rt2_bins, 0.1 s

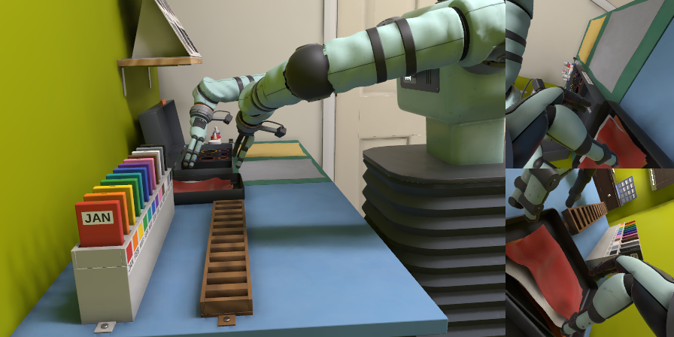R 603 -228 92, 36 0 -93, 1 100 0, 77, tips 12 -5 105, 18 85 106, 4 84 106. L 476 -197 95, 35 -9 -93, 1 100 -9, 77, tips 13 5 105, 18 -85 106, 3 -84 106. Base. Camera 489 883 345, -5 -97 -25, -100 6 -3

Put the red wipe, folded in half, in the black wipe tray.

0 117 131 131 129 131 129 0 128 128 128 128 128 128 128 128 128 118 139 131 129 131 128 0 128 128 128 128 128 128 128 128 128 128 128 128
